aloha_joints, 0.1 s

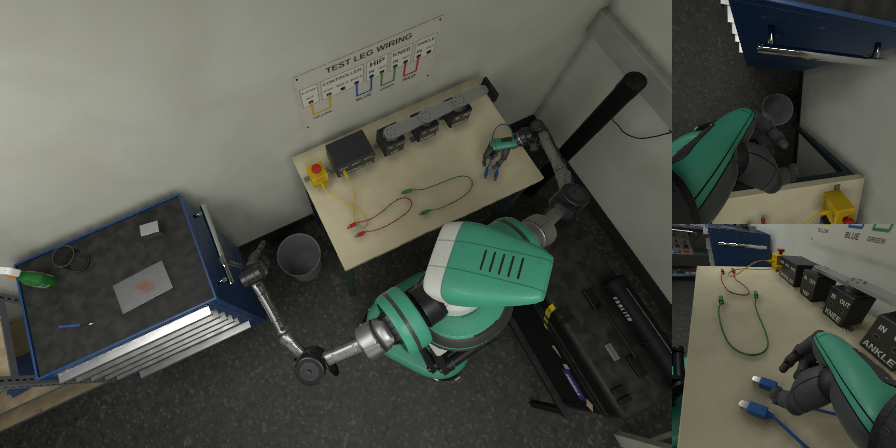R joints 4 74 -4 65 129 -87 -63, 365 -489 41, -26 45 -86, 74 66 12, 12, tips 15 27 125, 15 67 126, 7 43 74, -10 40 66, -21 39 59. L joints 12 72 11 96 82 -80 125, 519 457 194, 64 -63 -45, 6 -54 84, 13, tips 15 -27 124, 15 -67 125, 6 -43 74, -10 -40 66, -22 -39 60. Torso joints 275. Base. Camera -3 367 1620, 30 -12 -95, -53 -85 -6
[0.213, 1.262, 0.190, 1.679, 1.437, -1.397, 2.188, 0.13, 0.015, -0.027, 0.124, 0.015, -0.067, 0.125, 0.006, -0.043, 0.074, -0.010, -0.040, 0.066, -0.022, -0.039, 0.060, 0.076, 1.286, -0.078, 1.132, 2.260, -1.525, -1.107, 0.13, 0.015, 0.027, 0.125, 0.015, 0.067, 0.126, 0.007, 0.043, 0.074, -0.010, 0.040, 0.066, -0.021, 0.039, 0.059, 0.275, 0.000, 0.000, 0.000]

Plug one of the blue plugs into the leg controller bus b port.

[0.215, 1.262, 0.187, 1.678, 1.437, -1.397, 2.188, 0.13, 0.015, -0.027, 0.124, 0.015, -0.066, 0.125, 0.006, -0.044, 0.074, -0.010, -0.040, 0.066, -0.021, -0.039, 0.060, 0.001, 1.265, -0.057, 1.169, 2.261, -1.477, -1.133, 0.06, 0.015, 0.034, 0.125, 0.015, 0.061, 0.126, 0.007, 0.043, 0.074, -0.010, 0.041, 0.066, -0.021, 0.039, 0.060, 0.275, 0.000, 0.000, 0.000]
